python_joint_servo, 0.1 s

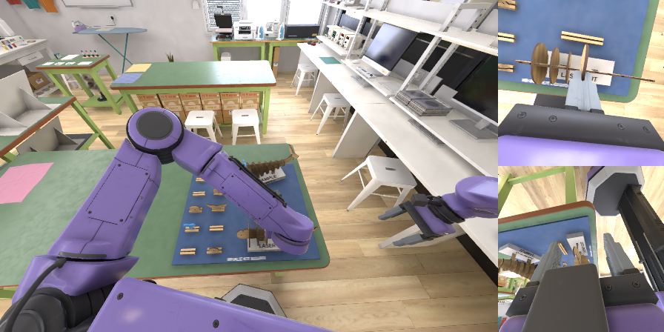R joints 160 43 -16 107 1 -66 77, 404 -382 243, -10 41 -91, -97 -24 0, 70. L joints 110 5 67 120 51 91 102, 354 -32 209, 38 9 -92, 21 -98 -1, 3. Torso joints 788. Base. Camera 127 14 761, 65 13 -75, 20 -98 0
right.servo_j([2.794, 0.756, -0.272, 1.876, 0.016, -1.152, 1.345])
right.gripper.move(0.070)
left.servo_j([1.919, 0.079, 1.174, 2.097, 0.895, 1.583, 1.780])
left.gripper.move(0.003)
torso.move(0.788)
base.move(0.000, 0.000, 0.000)

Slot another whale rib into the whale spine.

right.servo_j([2.793, 0.755, -0.271, 1.876, 0.017, -1.153, 1.345])
left.servo_j([1.908, 0.049, 1.183, 2.083, 0.893, 1.600, 1.813])
left.gripper.move(0.000)
